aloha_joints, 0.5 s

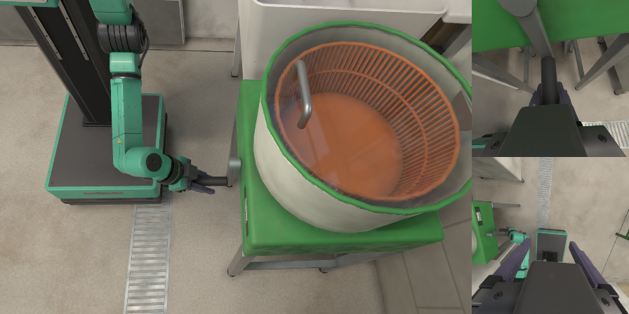R joints 121 6 -93 78 120 -97 73, 451 49 1025, 0 0 -100, 0 -100 0, 80. L joints -9 0 1 71 -42 -71 106, 310 394 528, -4 63 -77, 100 1 -5, 26. Torso joints 658. Camera 609 386 1338, -43 9 -90, 4 100 8
[-0.152, 0.006, 0.017, 1.240, -0.730, -1.231, 1.855, 0.32, 2.107, 0.109, -1.616, 1.366, 2.089, -1.691, 1.275, 1.00, 0.658]

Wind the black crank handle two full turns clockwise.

[-0.163, 0.008, 0.016, 1.237, -0.736, -1.220, 1.867, 0.24, 2.097, 0.099, -1.619, 1.341, 2.084, -1.694, 1.263, 1.00, 0.658]
